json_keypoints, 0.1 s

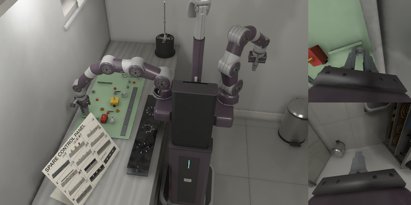R 286 -330 1139, 20 0 -98, 0 100 0, 0. L 41 712 865, 0 1 -100, 48 88 1, 25. Base. Camera -1288 -27 2309, 71 14 -69, 17 -98 -3
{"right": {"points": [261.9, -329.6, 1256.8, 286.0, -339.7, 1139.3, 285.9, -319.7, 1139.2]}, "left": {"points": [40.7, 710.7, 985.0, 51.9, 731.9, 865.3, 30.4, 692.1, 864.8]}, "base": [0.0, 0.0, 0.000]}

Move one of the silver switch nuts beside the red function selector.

{"right": {"points": [261.8, -330.6, 1256.7, 285.8, -340.6, 1139.1, 285.7, -320.6, 1139.1]}, "left": {"points": [9.7, 670.5, 997.6, 18.8, 688.8, 877.7, 1.8, 653.4, 877.4]}, "base": [0.0, 0.1, -0.001]}
